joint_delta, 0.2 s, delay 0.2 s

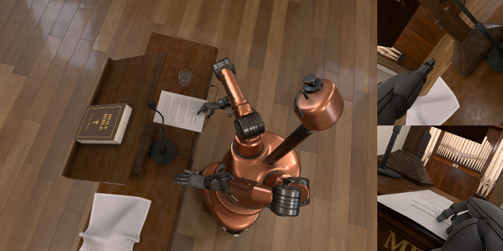R joints 101 66 -17 114 95 94 -169, 62 -441 754, 64 9 -76, 64 -61 47, 34, tips 12 7 105, 14 70 105, 5 37 63, -8 34 55. L joints -29 32 8 134 -149 24 133, 370 -104 995, 13 -9 -99, -72 67 -16, 24, tips 47 -87 62, 22 -118 85, 3 -129 86, -15 -122 81. Torso joints 138. Camera 637 95 2467, -25 -28 -93, -85 52 7

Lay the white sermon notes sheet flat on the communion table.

R507517508485499512485494t500504500i495497500m500500500r500500500 L679655687533348622393501t499500500i501498497
